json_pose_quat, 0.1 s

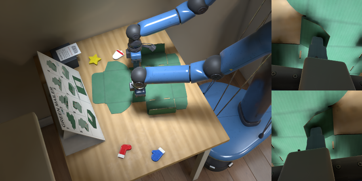R 591 -81 45, 0 20 -98, 0 -98 -20, 0. L 592 72 45, 0 -20 -98, 0 -98 20, 0. Base. Camera 656 898 1468, -3 -51 -86, -99 11 -3
{"right": {"position": [0.591, -0.081, 0.045], "rotation": [0.103, -0.995, 0.001, 0.000], "gripper": 0.000}, "left": {"position": [0.592, 0.072, 0.045], "rotation": [0.103, 0.995, -0.002, -0.001], "gripper": 0.000}, "base": [0.000, 0.000, 0.000]}

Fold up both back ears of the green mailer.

{"right": {"position": [0.590, -0.111, 0.064], "rotation": [0.032, -0.999, 0.001, 0.000]}, "left": {"position": [0.591, 0.103, 0.065], "rotation": [0.035, 0.999, -0.002, 0.001]}}
